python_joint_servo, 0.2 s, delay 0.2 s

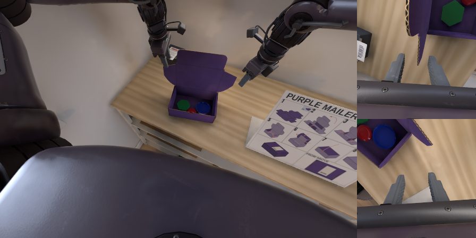R joints 127 29 -127 96 -62 24 -78, 554 -146 247, 15 8 -99, 80 -60 7, 40. L joints 120 35 -123 86 -64 21 -125, 598 201 235, 19 -10 -98, -98 -6 -18, 40. Torso joints 738. Base. Camera 119 16 630, 45 12 -88, 26 -97 0
right.servo_j([2.219, 0.513, -2.210, 1.671, -1.074, 0.420, -1.363])
right.gripper.move(0.040)
left.servo_j([2.099, 0.610, -2.153, 1.504, -1.123, 0.360, -2.188])
left.gripper.move(0.040)
torso.move(0.738)
base.move(0.000, 0.000, 0.000)

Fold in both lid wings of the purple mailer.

right.servo_j([2.132, 0.385, -2.224, 1.451, -0.999, 0.465, -1.971])
left.servo_j([2.100, 0.613, -2.154, 1.509, -1.119, 0.359, -2.197])
